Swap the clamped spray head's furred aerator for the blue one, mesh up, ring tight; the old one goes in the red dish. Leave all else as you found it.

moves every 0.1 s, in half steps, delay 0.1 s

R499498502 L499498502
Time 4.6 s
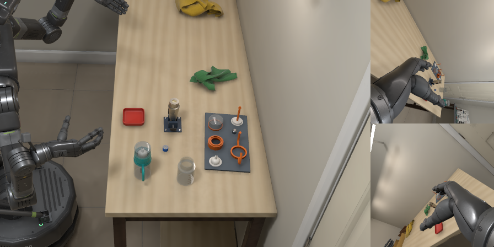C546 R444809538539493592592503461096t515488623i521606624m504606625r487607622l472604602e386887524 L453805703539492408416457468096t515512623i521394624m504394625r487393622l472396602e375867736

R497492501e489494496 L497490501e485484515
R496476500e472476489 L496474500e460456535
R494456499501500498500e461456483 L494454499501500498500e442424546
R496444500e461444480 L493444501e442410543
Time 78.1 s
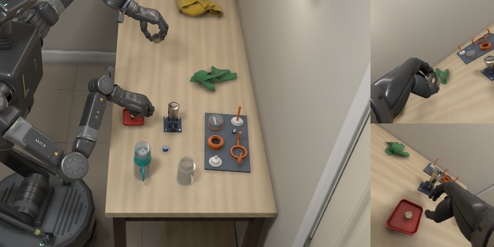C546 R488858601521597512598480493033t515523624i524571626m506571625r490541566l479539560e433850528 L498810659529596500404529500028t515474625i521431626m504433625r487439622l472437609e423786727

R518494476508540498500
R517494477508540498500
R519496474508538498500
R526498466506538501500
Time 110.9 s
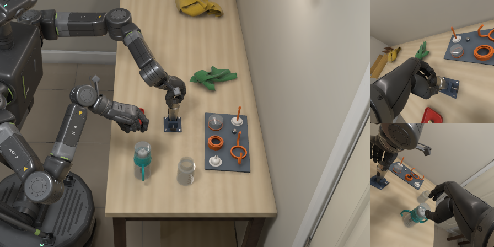C546 R484823550530595500595470500035t515522624i524572626m506572625r490540566l478539560e419827489 L518845606500600501418501443028t516476624i521432625m504433626r488438622l472436609e462797667

L498498503499624502500
L498498503500624500500e480512594
L498498503500618500500
L498498503497610501500e483512555
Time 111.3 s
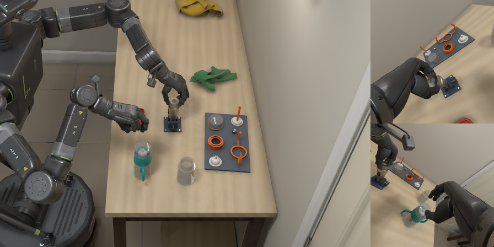C546 R484823550530595500595470500035t515522624i524572626m506572625r490540566l478539560e419827489 L518845606500600502403499523028t517476624i521432625m504434626r488438622l472436609e459799685

L498498503497602501500
L498498503497596501500t498479494i499514496
L498498503499596502500
L498498503499598502500
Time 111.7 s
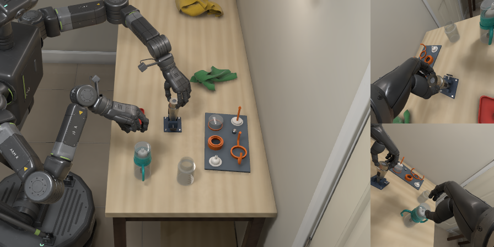C546 R484823550530595500595470500035t515522624i524572626m506572625r490540566l478539560e419827489 L518845606500600501433499574028t517475624i521432626m504433626r488438622l472436609e458802689

L501498503500600500500
L499498502499594502500t499486497i499510498m500506498e520534422
L499498502499568502500t500496499i500503499m500502499
L498498503499536502500t500501500i500499500m500499500r500499500l500499500
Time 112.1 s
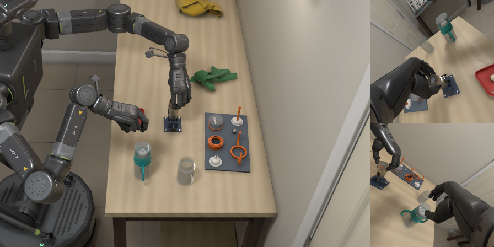C546 R484823550530595500595470500035t515522624i524572626m506572625r490540566l478539560e419827489 L518845606500600501497499600028t517475624i521431626m504433626r488438622l472436609e461810677

L498498503500508500500i500499500m500498500r500498500l500498500
L496498503500486500500t499502500i500499500m500498500r500497500l500497500
L498498503500450500500t499502500i500499500m500498500r500497500l500497500
L498498503500418500500t499505500i500496500m500494500r500493500l500493500
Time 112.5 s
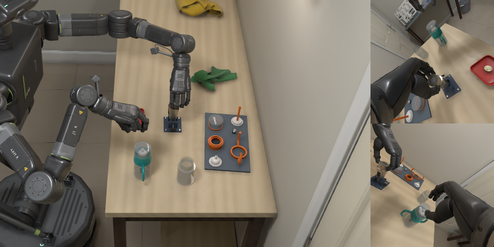C546 R484823550530595500595470500035t515522624i524572626m506572625r490540566l478539560e419827489 L518845606500600500499500600033t517477624i521429626m504430626r488436622l472434609e461810679

L497498501500402500500t499503500m500495500r500490500l500490500
L496498500498402499500i499497499m500497499
L497498498498402499500t499500500i500500499
L498498499498398499500i500501500
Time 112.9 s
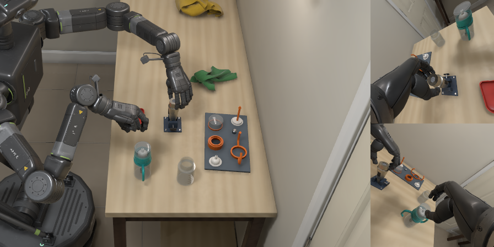C546 R484823550530595500595470500035t515522624i524572626m506572625r490540566l478539560e419827489 L518845607500600501440499580041t516481624i521425625m504425625r488426622l472424609e458807689

L498496499500396500500
L498496499500390500500
L498498499500384500500
L500498500498376499500
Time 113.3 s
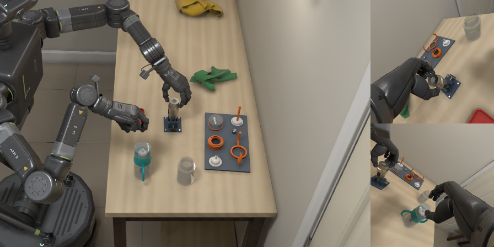C546 R484823550530595500595470500035t515522624i524572626m506572625r490540566l478539560e419827489 L518845607500600501402500521040t515481624i521426626m504425625r488425622l472423609e460803682

L500498500500374500500t500498500i500502500m500501500r500502500l500501500
L499498502500374500500t500495500i500506500m500504500r500505500l500504500e514490384
L496498500502378501500r500505500e505474379
L495498502502408501500t500501500i500506500m500504500r500506500l500505500e499462403
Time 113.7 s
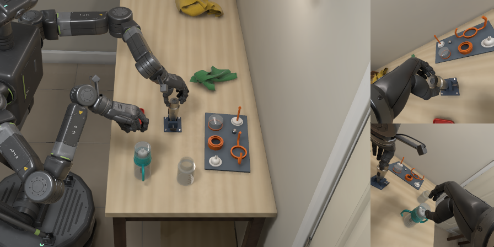C546 R484823550530595500595470500035t515522624i524572626m506572625r490540566l478539560e419827489 L518845607500600499419500442035t515479624i521430626m504428625r488429622l472426609e463801661

L497496501502450501500t500501500i500506500m500504500r500506500l500505500
L498496503500484500500i500501499m500504500r500506500l501505500
L495498504500506500500m500504500r500506500l501506500
L496498503500546500500m500505500r500506500l500506500
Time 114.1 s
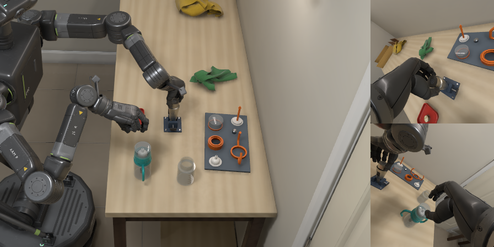C546 R484823550530595500595470500035t515522624i524572626m506572625r490540566l478539560e419827489 L518845606500600500441500419033t515480625i521432626m504432625r488436622l472432609e463798655

L497498501500588500500t500496500i499501500m500500499r500501500l500502500e499490584
L497498501499614502500t501489498i499506499m500501499
L496498503499620502500t501482496i499509498m500503498
L499498502499622502500t501480494i500512497m500506498
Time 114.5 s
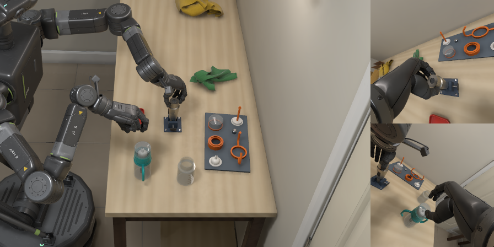C546 R484823550530595500595470500035t515522624i524572626m506572625r490540566l478539560e419827489 L518845606500600501406500465030t515477624i521431625m504433625r488438622l473435609e462797673

L499498502500624500500t501479494i500514496
L499498502498616499500
L499496502498606499500
L499496502499598502500
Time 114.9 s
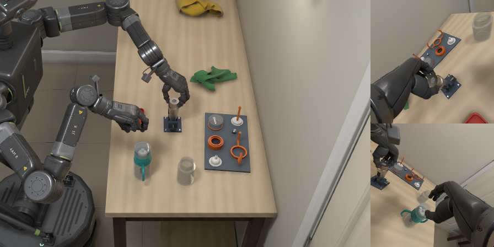C546 R484823550530595500595470500035t515522624i524572626m506572625r490540566l478539560e419827489 L518845606500600501410500544028t515475624i521431625m503434624r488438622l473435609e458802688

L499496502499596502500
L499496502499596502500
L498498503499598502500
L499496502499600502500
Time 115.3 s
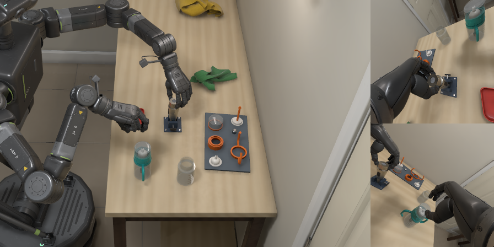C546 R484823550530595500595470500035t515522624i524572626m506572625r490540566l478539560e419827489 L518845606500600501455499590028t516475624i521431625m503434625r488438622l473435609e459808685

L497496501499590502500t500488497i500509498m501503499
L497496501499560502500t500498500i500502500m500501500
L496498503500528500500t500501500i500499500m500499500r500499500l500499500
L496498503500502500500t500501500i500499500m500498500r500498500l500498500
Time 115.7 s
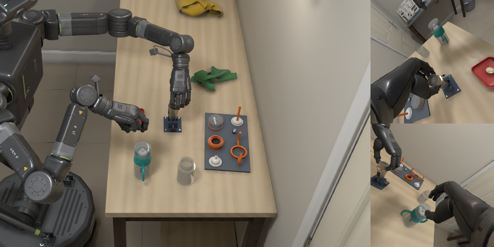C546 R484823550530595500595470500035t515522624i524572626m506572625r490540566l478539560e419827489 L518845606500600500505500600030t516476624i522430626m504433625r488438622l473435609e462809675

L496498503500478500500t500502500i500498500m500498500r500497500l500497500
L498498503500442500500t500502500i500498500m500498500r500497500l500497500
L498498503500414500500t500504500i500497500m500497500r500496500l500496500
L496498503500402500500t500503500
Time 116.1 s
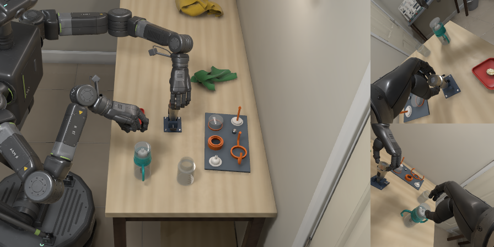C546 R484823550530595500595470500035t515522624i524572626m506572625r490540566l478539560e419827489 L518845607500600501490499599034t516478624i522428626m503431625r488435622l473432609e460810680

L496496500500400500500m500498500
L497498498498402499500m500498500r500494500l500494500e496488516
L499498497498400499500t499500500m500498500r500493500l500494500
L500498500498396499500
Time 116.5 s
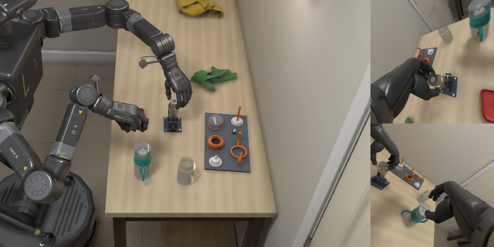C546 R484823550530595500595470500035t515522624i524572626m506572625r490540566l478539560e419827489 L518845607500600501425499566039t516481624i522426626m503427625r488429622l472426610e458807688

L500496500500388500500
L498496499500382500500i499500500
L498498499500376500500e521482409
L498496499501376498500t500497500i500504500m501502500r500504500l500502500
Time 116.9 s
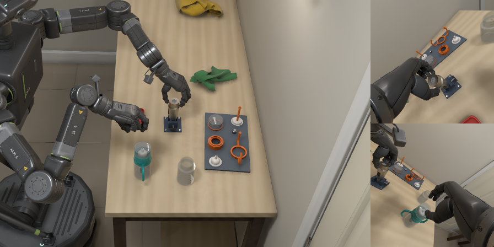C546 R484823550530595500595470500035t515522624i524572626m506572625r490540566l478539560e419827489 L518845607500600500400500496040t515481624i521426626m503426625r488425622l472424609e462803676

L497496501503376499500t500495500i500506500m501504500r500506500l500504500e513488379
L496498500502384501500i500506499m500504500r500506500e503474383
L496498503502416501500t500501500i500506500m500504500r500506500l500504500e498468414
L498498503500456500500i500501500m500504500r500506500l500504500
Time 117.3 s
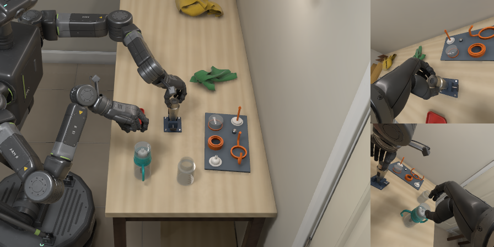C546 R484823550530595500595470500035t515522624i524572626m506572625r490540566l478539560e419827489 L518845606500600500433500426032t514478624i521431625m504430625r488432622l472427609e463799656

L498498503500490500500m500504500r500506500l500505500
L496498503500512500500m500505500r500506500l500505500
L496498503500552500500t501495500i500504500m500501500r500502500l500505500e501490548
L497498501499588502500t501488498i500507498m500501499
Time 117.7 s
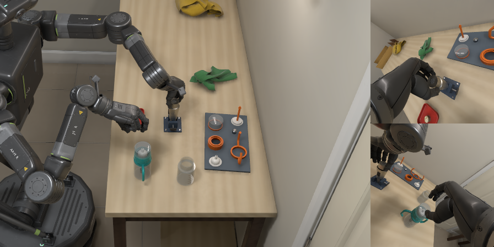C546 R484823550530595500595470500035t515522624i524572626m506572625r490540566l478539560e419827489 L518845606500600501436501423032t515480624i521431626m504434626r488439622l472433610e463798658

L497498501499608502500
L496498503500606500500t500488498i500508498m500503499
L498498503500576500500t500487497i499510498m500504499
L498498503500542500500t500485496i499511497m500505498
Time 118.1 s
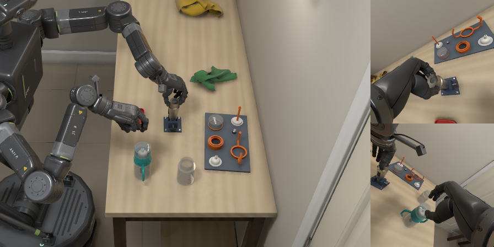C546 R484823550530595500595470500035t515522624i524572626m506572625r490540566l478539560e419827489 L518845606500600501402500480029t516476624i522432626m504433625r488439622l472436609e461798676

Lt500483495i499513496
L499498502498504499500t499486496i500511497
Lt499483496i500512497
Lt499487497i499510498m501503499
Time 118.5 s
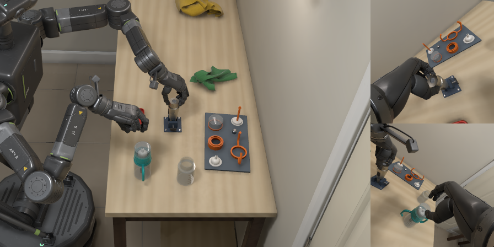C546 R484823550530595500595470500035t515522624i524572626m506572625r490540566l478539560e419827489 L518845606500600501400500492028t516476624i521432625m503434625r488439622l472436609e461799678

hold
L499496502500506500500t500481495i499513496m501505498
L498498503500516500500t500479494i499514496
L498498503500530500500t500477494i499516496m500507498r500501499l500502500
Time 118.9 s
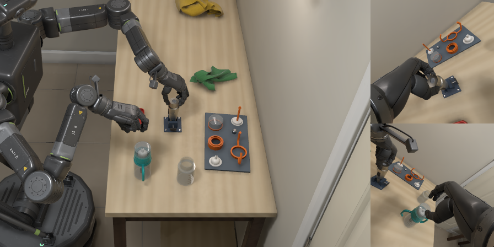C546 R484823550530595500595470500035t515522624i524572626m506572625r490540566l478539560e419827489 L518845606500600500400500494028t516476624i521432625m504434625r488439622l472436609e461799679

L498498503500538500500
L498498503500544500500t500474492i500518495m500508498
L498498503499546502500t500471490i500520493m501509497
L498498503499546502500t501468489i499521493m501510497
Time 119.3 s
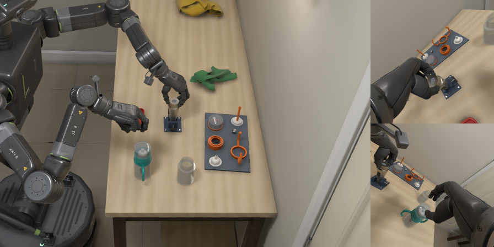C546 R484823550530595500595470500035t515522624i524572626m506572625r490540566l478539560e419827489 L518845606500600500402500520028t516476624i522432626m504434625r488440621l472438609e459801684

L498498503500546500500
L498498503500546500500
L498498503500546500500
L498498503500548500500e497506510
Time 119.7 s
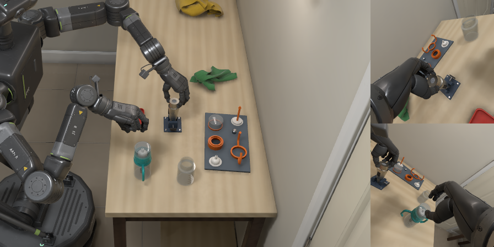C546 R484823550530595500595470500035t515522624i524572626m506572625r490540566l478539560e419827489 L518845606500600500413500549027t515475624i522432626m504434626r488440621l472438609e458803688

L498498503500548500500
L500498504500546500500
L500498504500546500500
L498498503500546500500
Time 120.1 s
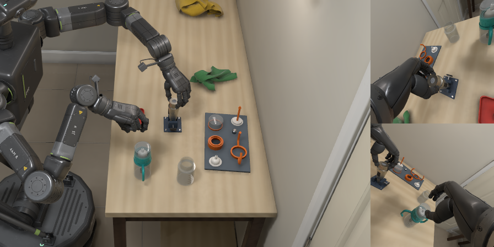C546 R484823550530595500595470500035t515522624i524572626m506572625r490540566l478539560e419827489 L518845606501600500433500574027t515475624i522432626m504434626r488440621l472438609e458805689

L498498503499546502500
L498498503501546503500
L498498503502546501500
L498498503500540500500
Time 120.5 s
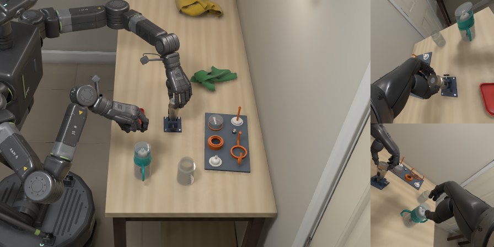C546 R484823550530595500595470500035t515522624i524572626m506572625r490540566l478539560e419827489 L518845606500600500459500591027t515475624i522432626m504433626r488440621l472438609e459808686

L498498503500530500500
L498498503500520500500
L498498503500516500500
L499498502500498500500
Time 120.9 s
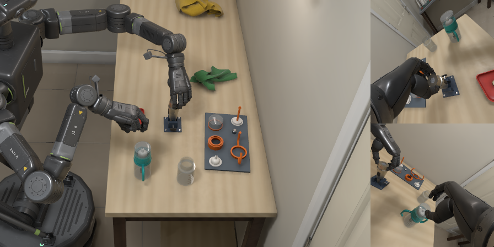C546 R484823550530595500595470500035t515522624i524572626m506572625r490540566l478539560e419827489 L518845606500600500477500597027t515475624i521432626m504433626r488440621l472438609e460809683

hold
hold
hold
hold
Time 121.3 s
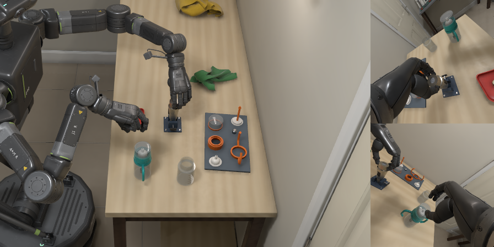C546 R484823550530595500595470500035t515522624i524572626m506572625r490540566l478539560e419827489 L518845606500600500475500597027t515475624i522432626m504433626r488440621l472438609e459809684

L499498502500516500500
L499498502500528500500
L497498501500524500500
L497498501500512500500
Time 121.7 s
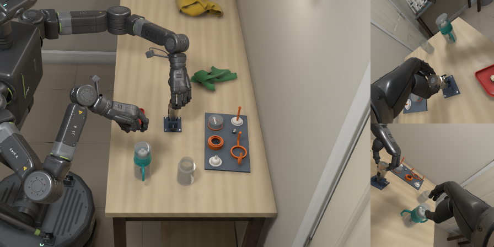C546 R484823550530595500595470500035t515522624i524572626m506572625r490540566l478539560e419827489 L518845606500600500487500599027t517475624i521432626m504434626r488440621l472438609e460810681

hold
Lt499469489i499522493m501510496
Lt499472490i499520493m501509496
Lt498479493i499516495m501508497
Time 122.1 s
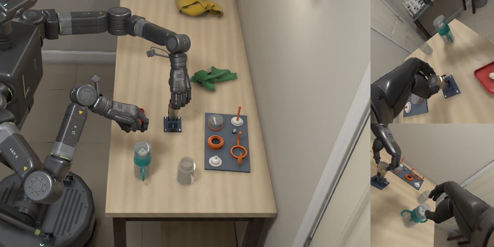C546 R484823550530595500595470500035t515522624i524572626m506572625r490540566l478539560e419827489 L518845606500600500489500599028t515476624i522432626m504434625r488440621l472438609e460810680

Lt499475492i499518494m500509497
Lt500472490i499520493m500510496
Lt500468488i499521493
L499498502m501510496
hold
Lt500469489
hold
L497498501500498500500t500484496i499511497m500505498
L497498501500496500500t500499500i500500501m499500500
L497498501500492500500t500501500i500499500m500499500r500499500l500499500
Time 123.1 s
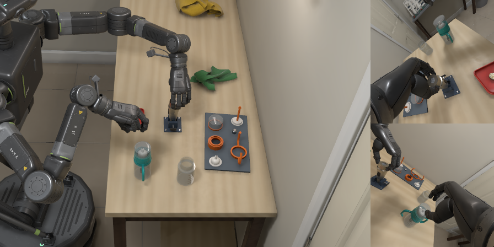C546 R484823550530595500595470500035t515522624i524572626m506572625r490540566l478539560e419827489 L518845606500600500487500599028t515476624i522432626m504433625r488440621l472438609e460810681

L497500501500490500500t500501500i500499500m500498500r500498500l500498500
L499500502500470500500t500501499i500498499m501498500r500497500l500497500
L499498502502438501500t500502500i500497500m500497500r500496500l500496500
L497496501500414500500t500505500i499494500m500494500r500488500l500489500e488472542
